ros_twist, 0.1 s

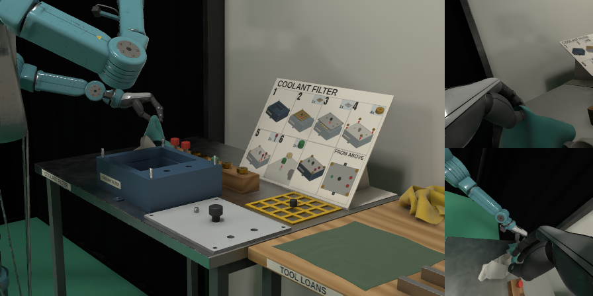R 435 -87 310, -11 9 -99, 63 77 0, 15, tips 14 32 124, 22 62 126, 4 61 125. L 636 65 101, 33 -53 -78, -89 8 -44, 0, tips 15 -42 123, 21 -55 125, 4 -53 123. Base. Camera -447 -1663 511, 60 76 -24, 79 -62 0

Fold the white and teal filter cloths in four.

right_twist: {linear: {x: 0.026, y: -0.040, z: -0.090}, angular: {x: -0.01, y: 0.01, z: 0.20}}
right_gripper: {position: 0.023}
right_thumb: {thumb_x: 0.002, thumb_y: -0.058, thumb_z: 0.002}
right_index: {index_x: -0.002, index_y: 0.057, index_z: 0.003}
right_middle: {middle_x: 0.000, middle_y: 0.051, middle_z: 0.004}
left_twist: {linear: {x: 0.055, y: 0.033, z: 0.026}, angular: {x: 0.17, y: -0.31, z: 0.15}}
left_gripper: {position: 0.000}
left_thumb: {thumb_x: 0.000, thumb_y: 0.000, thumb_z: 0.000}
left_index: {index_x: 0.000, index_y: 0.000, index_z: 0.000}
left_middle: {middle_x: 0.000, middle_y: 0.000, middle_z: 0.000}
cmd_vel: {linear: {x: 0.000, y: 0.000}, angular: {z: 0.00}}
